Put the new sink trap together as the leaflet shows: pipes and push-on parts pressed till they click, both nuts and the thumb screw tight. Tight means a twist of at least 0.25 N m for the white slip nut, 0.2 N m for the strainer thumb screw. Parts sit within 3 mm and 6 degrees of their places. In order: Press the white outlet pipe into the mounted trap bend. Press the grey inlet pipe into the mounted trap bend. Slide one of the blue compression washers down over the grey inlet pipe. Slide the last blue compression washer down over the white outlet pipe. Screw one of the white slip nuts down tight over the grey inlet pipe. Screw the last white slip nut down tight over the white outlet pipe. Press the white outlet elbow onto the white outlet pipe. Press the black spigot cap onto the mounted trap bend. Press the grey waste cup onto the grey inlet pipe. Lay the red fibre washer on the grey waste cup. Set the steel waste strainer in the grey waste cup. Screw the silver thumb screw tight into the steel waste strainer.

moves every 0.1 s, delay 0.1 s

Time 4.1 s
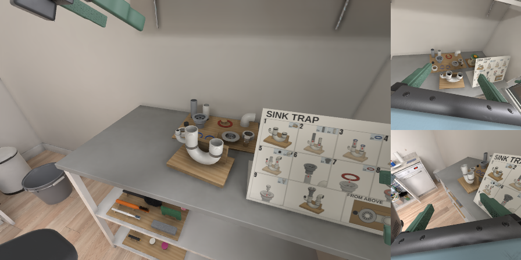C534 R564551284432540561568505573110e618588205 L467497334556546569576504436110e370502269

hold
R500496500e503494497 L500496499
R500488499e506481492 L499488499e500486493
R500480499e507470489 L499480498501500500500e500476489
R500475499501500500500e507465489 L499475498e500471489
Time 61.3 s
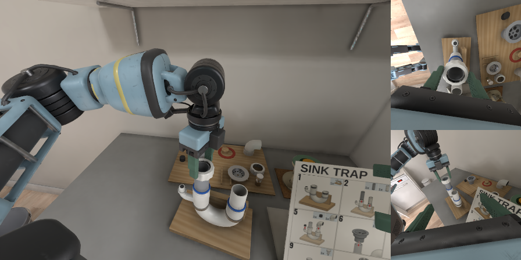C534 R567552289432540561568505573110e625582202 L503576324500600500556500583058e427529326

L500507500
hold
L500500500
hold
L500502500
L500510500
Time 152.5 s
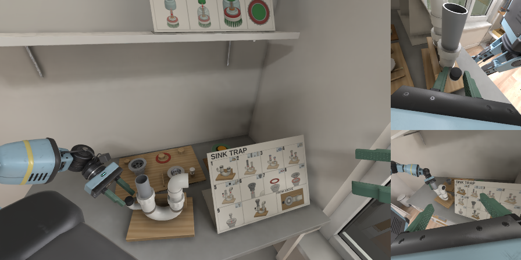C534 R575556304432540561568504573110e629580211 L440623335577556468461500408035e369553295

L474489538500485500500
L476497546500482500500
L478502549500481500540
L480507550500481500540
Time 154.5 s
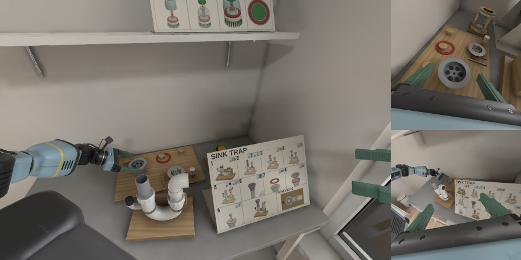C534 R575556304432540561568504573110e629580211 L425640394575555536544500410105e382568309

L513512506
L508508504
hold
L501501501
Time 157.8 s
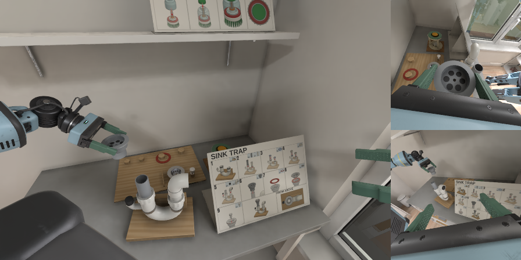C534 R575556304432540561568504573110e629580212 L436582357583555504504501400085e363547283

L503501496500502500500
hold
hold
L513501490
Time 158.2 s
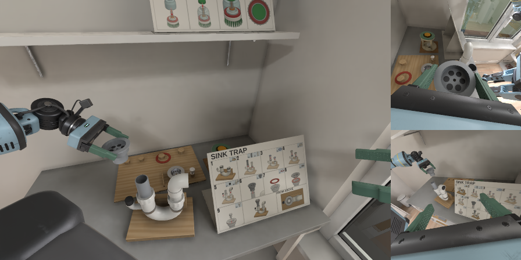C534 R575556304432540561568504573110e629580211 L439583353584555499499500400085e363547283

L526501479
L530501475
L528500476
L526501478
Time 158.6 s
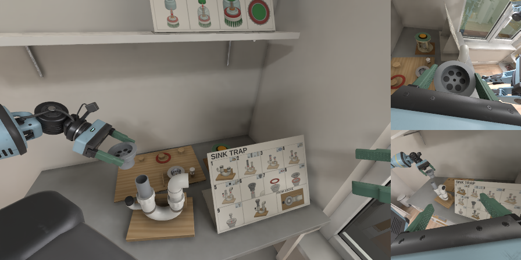C534 R575556304432540561568504573110e629580211 L447583346583555499499500400085e362546281

L524501480
L520500483
L516500486
L509504492
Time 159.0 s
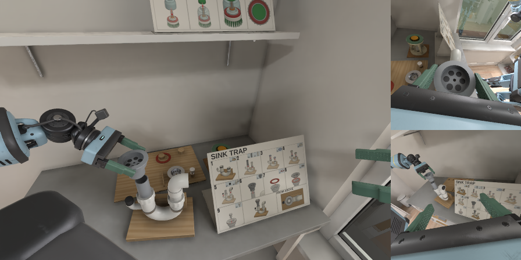C534 R575556304432540561568504573110e629580211 L458584337583555499499500400085e362545280

L503507498
L500509500
L500509500
L500509500
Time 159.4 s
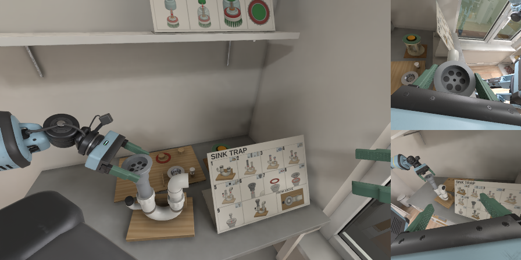C534 R575556304432540561568504573110e629580211 L460586335584555499499500400085e362545280

L500508500
L500505500
hold
hold
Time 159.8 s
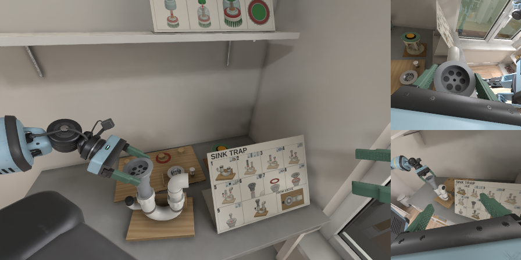C534 R575556304432540561568504573110e629580211 L460589336584555499499500400085e363545281

hold
L500507500
L500514500
L500515500500500501500
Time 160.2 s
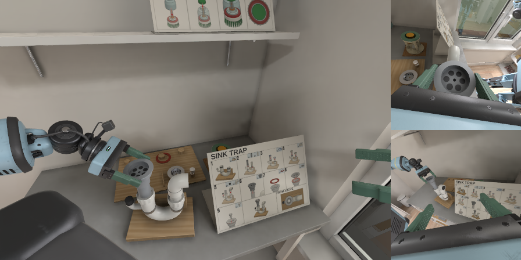C534 R575556304432540561568504573110e629580212 L460592336583555499499500400085e363545281

L501513500500500503500
L501517500500500504500
L501522500499500505500
L501522500
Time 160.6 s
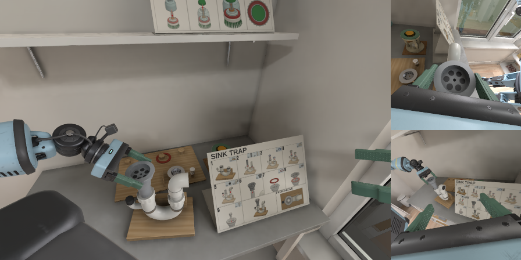C533 R575557305432540561568504573110e629581213 L461594337583556500499501400085e363546284

L501519500
L500511500498500501500
L500505500498500499500
L500504500
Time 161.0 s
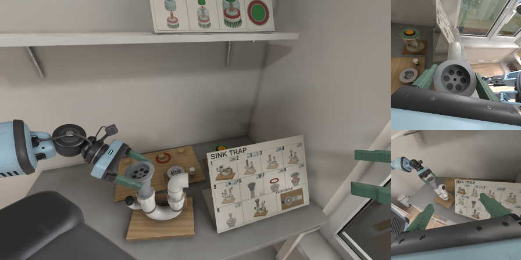C534 R575557305432540561568505573110e629581212 L460594336582557500499502400085e363546283

hold
hold
hold
L500499500498500499500
L499496500
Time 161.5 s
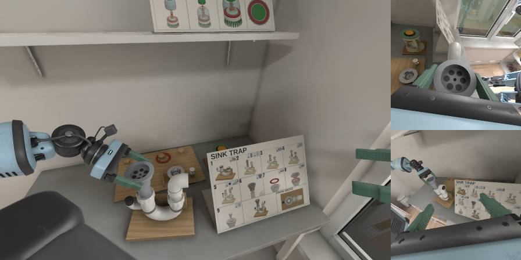C534 R575556304432540561568504573110e629580212 L461594336583556500499502400085e363545282

L499495500498500498500
hold
hold
hold
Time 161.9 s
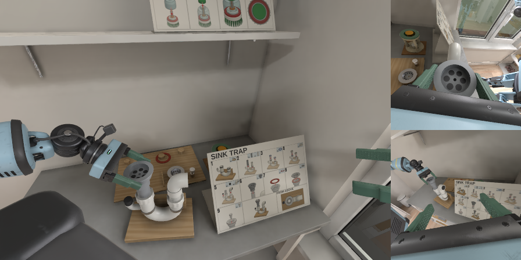C534 R575556304432540561568504573110e629580211 L460593335583555499499500400085e363545282

hold
L500500500
L500502500500500500517
hold
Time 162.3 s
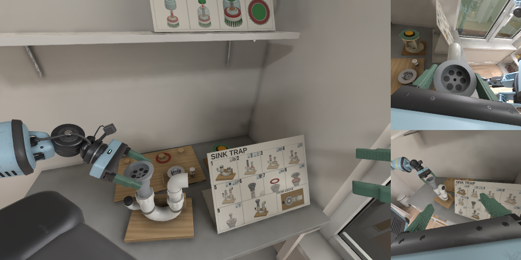C534 R575556304432540561568504573110e629580211 L460594336583555499499500400085e363545282

hold
L500502500
hold
hold
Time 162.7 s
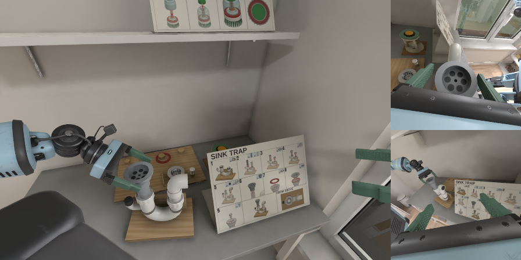C534 R575556304432540561568504573110e629580211 L460594336583555499499500400102e363545282

hold
hold
L488489500e496500489
L475477501500499500500
L466471506500496500500
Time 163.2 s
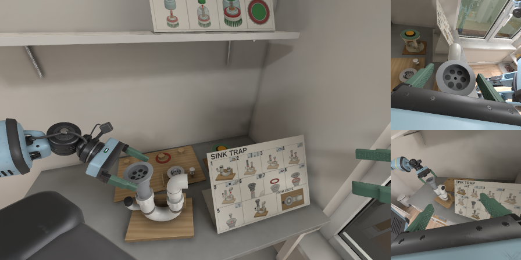C534 R574556304432540561568504573110e629580211 L457590335583555499499500400102e362545280

L462473514500493501500
L466486529500491502500
L474502542499490503500
L484517549499489503500
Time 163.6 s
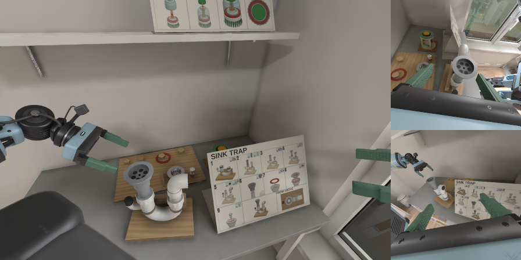C534 R575556304432540561568504573110e629580212 L442582345582557509510500401102e360543272

L491525550500489502500
L496530548500489502500
L499533547500489503500
L501535545500488503500
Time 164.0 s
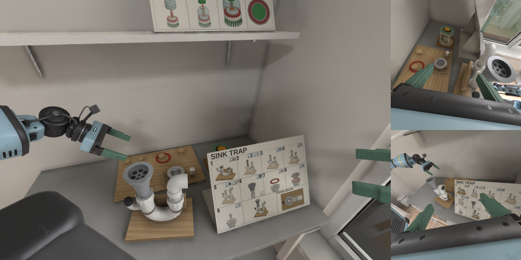C534 R574556304432540561568504573110e629580211 L438593365578559521526500403102e364546283

L503537545500488502500
L505537544499489502500
L506538542499489503500
L507539541500488503500
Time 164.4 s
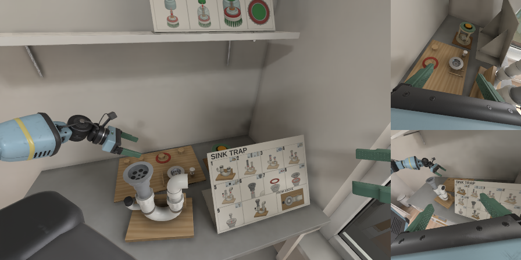C534 R575556304432540561568504573110e629580211 L439608385571562532542499409102e370552297

L508540540500488502500e525517529
L509540539499488502500
L509540539499489503500
L510542535499489503500
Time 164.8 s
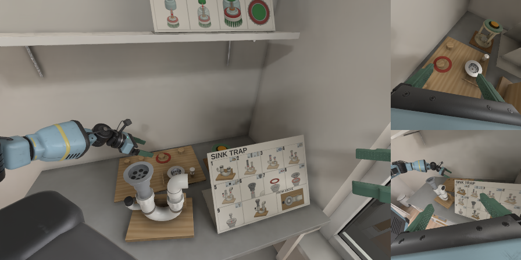C534 R575556304432540561568504573110e629580211 L442625402563565543557499418102e382560310

L510541532499488502500
L509535525499488502500
L507528517499489502500
L504516509500493502500
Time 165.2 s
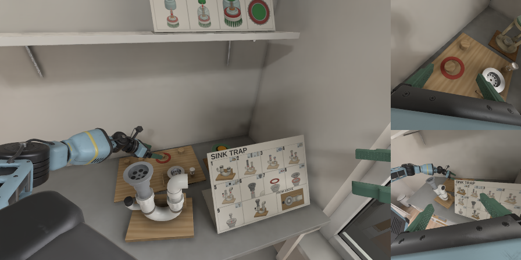C534 R575556304432540561568504573110e629580211 L445641414553568551570499428102e396570319

hold
R500500500
hold
L502502501
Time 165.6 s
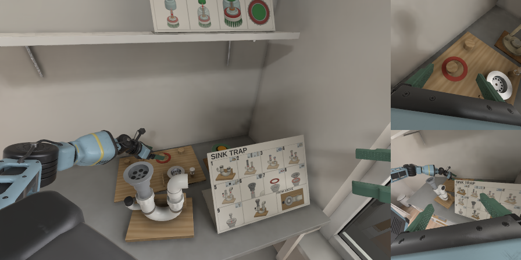C534 R575556304432540561568504573110e629580212 L446644416550568553573500431102e399571321

L507512507
L512523513
L514525514
L512520513
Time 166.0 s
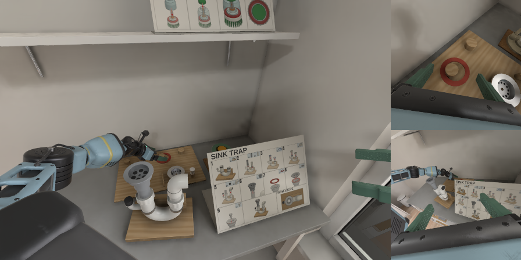C534 R575556304432540561568504573110e629580212 L449650420550568553572500431102e406576323

L509514510
L506510505
L502504503
hold
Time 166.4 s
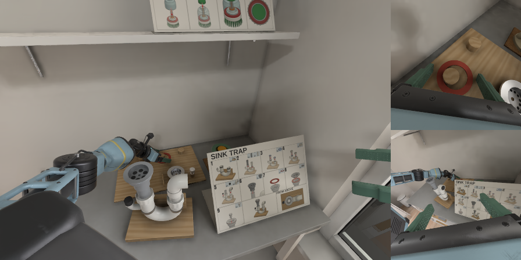C534 R575556304432540561568504573110e629580212 L453656423550568553573500431102e419583325

L500501500
L501501499500500500480
hold
hold
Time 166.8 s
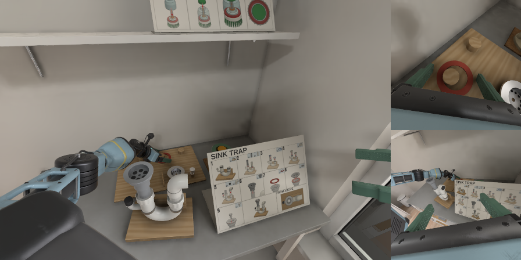C534 R575556305432540561568504573110e629580212 L453656423550568553573500431095e419584325

hold
hold
hold
L499485500500500500496
L499468500
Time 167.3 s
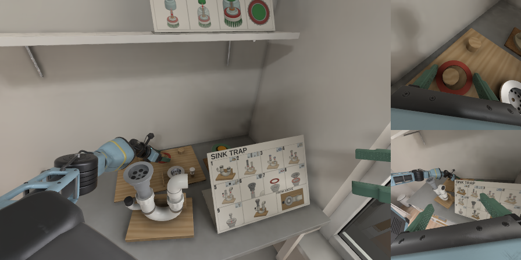C534 R575556304432540561568504573110e629580211 L453656423550568553573500431083e419584325

L499455501
L500453498499500500500
L500455496499496500500e475458500
L500460493500491500500
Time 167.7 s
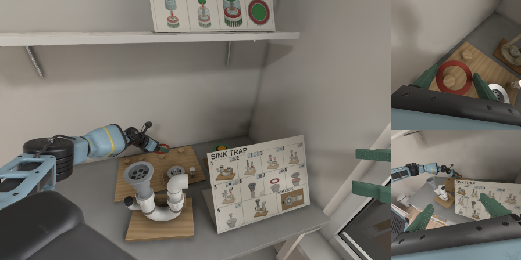C534 R575556304432540561568504573110e629580212 L453636423550568554573501432083e407571326

L499467490500490500500
L499474490499491500500
L500482491499492500500
L500484491499492500500
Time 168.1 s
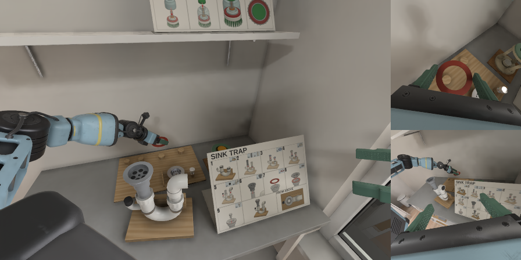C534 R575556304432540561568504573110e629580212 L453623419542568560582501442083e399552325

L500484490499492500500e498474497
L500482489499492500500e492485494
L501479486500491500500e483496489
L502477485500489500500e481503488
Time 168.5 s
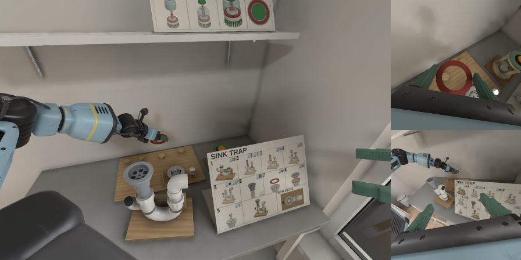C534 R575556304432540561568504573110e629580212 L454615414535569564588500452083e398541323

L502472484501488500500e482505488
L503468478500486500500e483506488
L503464472500483500500
L504462468500482500500
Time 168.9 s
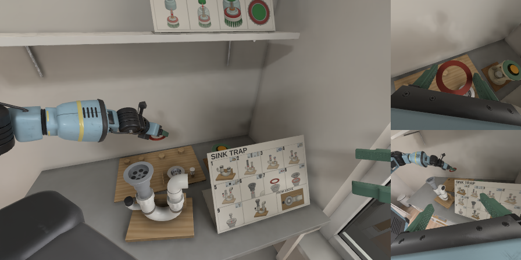C534 R575556304432540561568504573110e629580211 L455602405522568570596500471083e389543318

L504463466500482500500
L504466464500481501500
L504469462500481501500
L505472459500482500500
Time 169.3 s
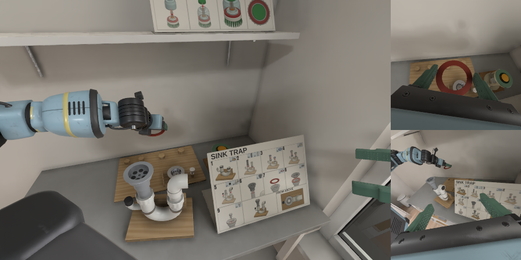C534 R575556304432540561568504573110e629580212 L457586390502568574600500498083e387541316

L505474457499482500500e515484508
L505478456499482501500e519479510
L506481453499481501500e523475511
L505487451499481501500e526478512
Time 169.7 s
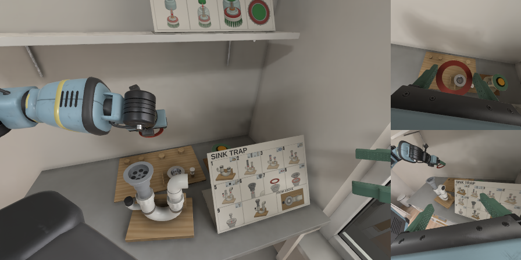C534 R575556304432540561568504573110e629580211 L459575371482567572597499525083e392534318

L505491449499481501500e529474511
L505501449498482501500e535469509
L504506449499482501500e540464506
L501516452499481501500e543465504
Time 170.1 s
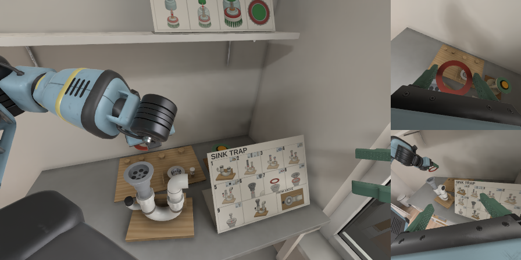C534 R575556305432540561568504573110e629580212 L462573350464568564587499550083e405523323

L498522458499480500500e545471502
L495524470499480500500e533486505
L492524483498482500500e521502507
L494515493498489500500
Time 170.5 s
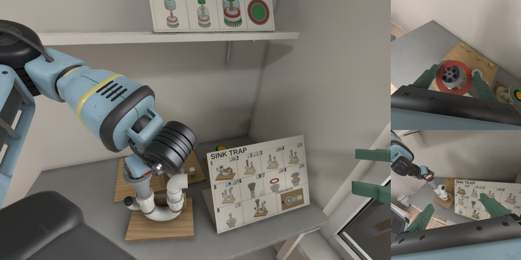C534 R575556304432540561568504573110e629580212 L460581334447567552569499572083e421512324

hold
L500500499500500500500
hold
L499501501
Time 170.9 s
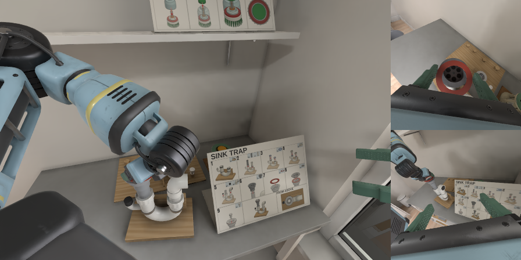C534 R575556304432540561568504573110e629580212 L459584332444568547565500576083e423513325

L493502506
L487503510
L489506507
L495509502
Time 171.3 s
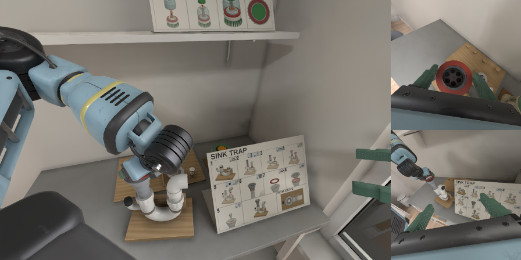C534 R575556304432540561568504573110e629580211 L456585335444568547565500576083e420514325

L500509500
L501507500
L500504500
L500502500
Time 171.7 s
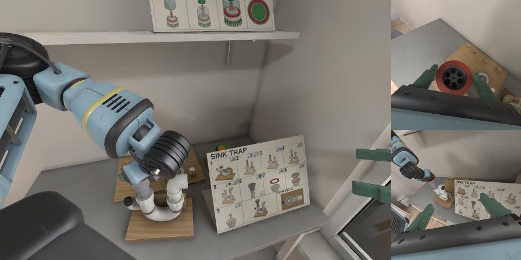C534 R575556304432540561568504573110e629580211 L455588335444568547565500576083e419517326

L500501500
hold
hold
L500500500500500500515
hold
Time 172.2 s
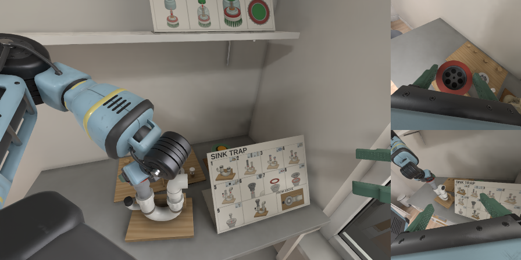C534 R575556304432540561568504573110e629580211 L456589335444568548565500576083e419517326

hold
hold
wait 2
L502486500499503500500
L504472502499507499500
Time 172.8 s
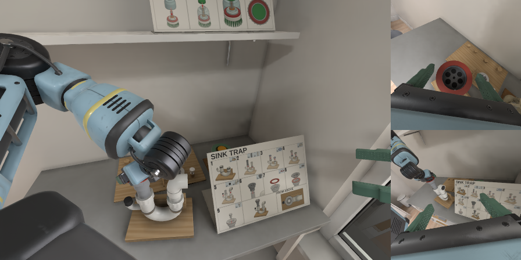C534 R575556304432540561568504573110e629580211 L456589335444568548565500576098e419517326

L506467508499513498500
L507468517498517498500e474489484
L507474527497519498500
L507482535497519499507
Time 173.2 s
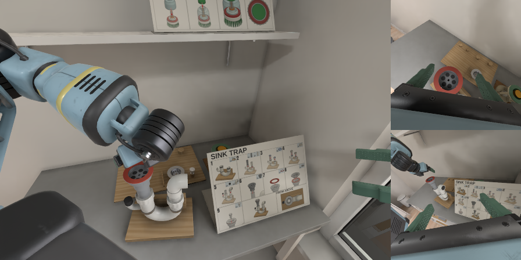C534 R575556305432540561568504573110e629580212 L458576339455570555577500563098e411512321

L506497538497519499500
L507507539497519498500
L506518536497519499500e479527501
Re501502503 L506525532497520499500e481534502
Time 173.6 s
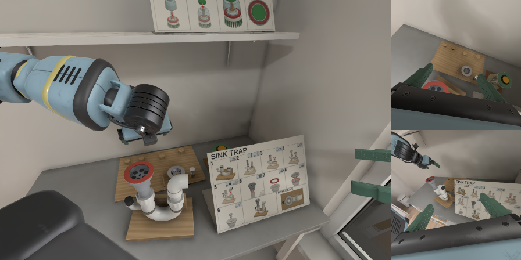C534 R575557305432540561568504573110e629581212 L461573356473574562592500539105e400517318

L506530528497520499500e483535501
L505529526497519499500
L505536523496519499500
L506537521497520499500e490525498
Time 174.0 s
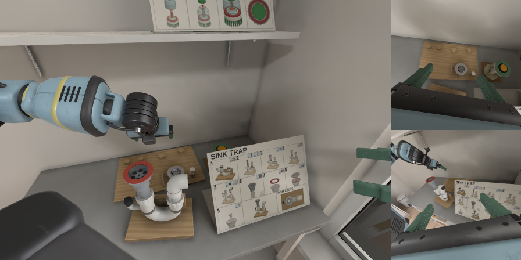C534 R575556304432540561568504573110e629580212 L463584368492577563599501512105e393530317

L506537519497520500500
L505538517497519500500
L505540515496519500500
L505539514496519500500e500516502
